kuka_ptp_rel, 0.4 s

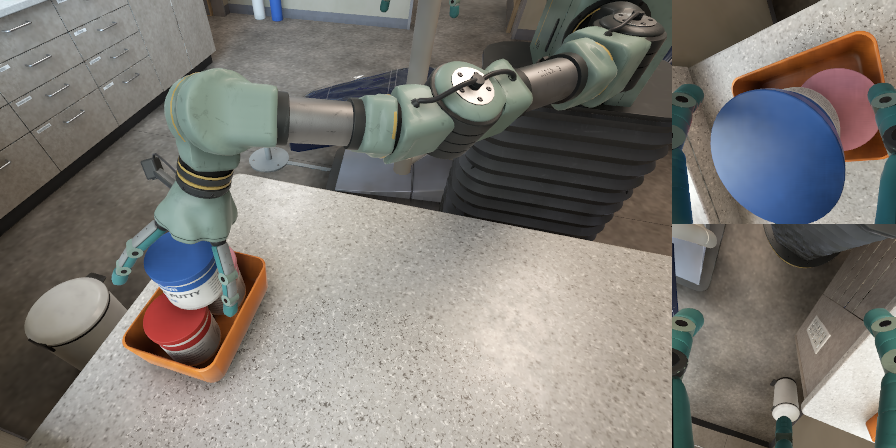R joints 125 7 -88 93 -93 115 140, 381 47 316, 0 0 -100, 0 100 0, 142, tips 0 -82 147, 71 41 147, -71 41 147. L joints 90 53 -66 29 -146 94 -133, 594 702 148, 30 27 -92, 22 -95 -21, 142, tips 0 84 146, 71 -41 147, -71 -41 147. Torso joints 339. Camera 314 908 550, 20 -64 -74, -96 -28 -1

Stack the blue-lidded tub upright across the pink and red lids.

R: PTP_REL {A1 -0.05, A2 -0.01, A3 0.01, A4 0.08, A5 -0.02, A6 -0.06, A7 0.10}
L: PTP_REL {A1 8.19, A2 6.55, A3 -8.32, A4 17.09, A5 -1.27, A6 12.20, A7 3.78}
L: SET_thumb({thumb_x 0.0, thumb_y -0.9, thumb_z 0.5})
